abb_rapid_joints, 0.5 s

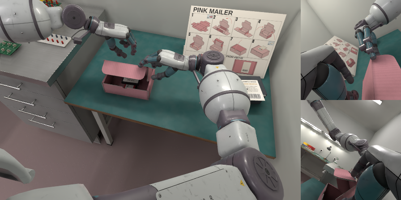R joints 47 47 -41 73 -36 78 83, 648 -244 158, -1 74 -67, -1 67 74, 38, tips 22 18 153, 21 99 155, 9 54 93. L joints 79 28 -84 87 94 -30 -28, 719 -140 175, 10 -33 -94, -28 90 -34, 8, tips 22 -35 152, 24 -74 152, 9 -54 91. Torso joints 549. Base. Camera 103 -372 740, 56 12 -82, 21 -98 0
T_ROB_R: MoveAbsJ [46.7,47.3,-41.4,72.5,-36.5,78.2,83.2], vmax, fine, tool0;
T_ROB_R: g_MoveTo 38.4;
T_ROB_R: Set_thumb [21.5,17.7,152.9];
T_ROB_R: Set_index [21.2,98.6,154.7];
T_ROB_R: Set_middle [8.6,54.5,92.9];
T_ROB_L: MoveAbsJ [79.1,27.7,-84.0,86.8,94.0,-30.0,-27.9], vmax, fine, tool0;
T_ROB_L: g_MoveTo 8.4;
T_ROB_L: Set_thumb [22.0,-35.2,151.7];
T_ROB_L: Set_index [24.4,-73.8,152.5];
T_ROB_L: Set_middle [8.8,-54.2,91.1];
Set_torso [549.0];
Set_base [0.0,0.0,0.0];

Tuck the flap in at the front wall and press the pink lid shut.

T_ROB_R: MoveAbsJ [40.8,52.1,-37.9,78.8,-33.0,71.4,83.2], vmax, fine, tool0;
T_ROB_R: g_MoveTo 38.1;
T_ROB_R: Set_thumb [21.5,17.3,152.9];
T_ROB_R: Set_index [21.4,98.9,154.6];
T_ROB_R: Set_middle [8.4,54.4,92.6];
T_ROB_L: MoveAbsJ [81.4,24.1,-86.7,85.0,89.3,-32.0,-21.3], vmax, fine, tool0;
T_ROB_L: g_MoveTo 17.1;
T_ROB_L: Set_thumb [21.6,-32.1,153.6];
T_ROB_L: Set_index [22.4,-83.8,154.5];
T_ROB_L: Set_middle [8.8,-54.0,92.8];
Set_base [-0.1,0.1,0.0];
